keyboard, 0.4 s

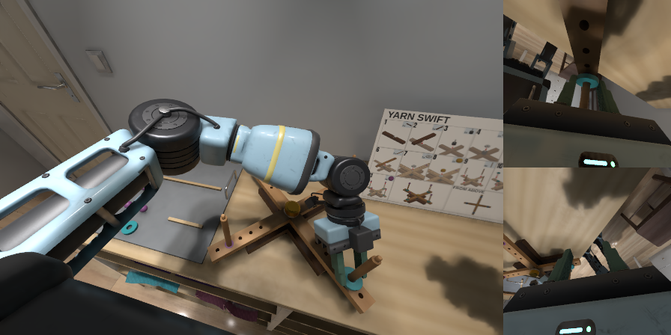R 448 258 91, -21 97 -11, 48 0 -87, 56. L 202 392 105, 17 80 -57, 96 -1 27, 38. Base. Head 14 43. Camera 489, 0 68 73, 100 0 0

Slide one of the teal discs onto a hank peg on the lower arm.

L> f7 w1 x38
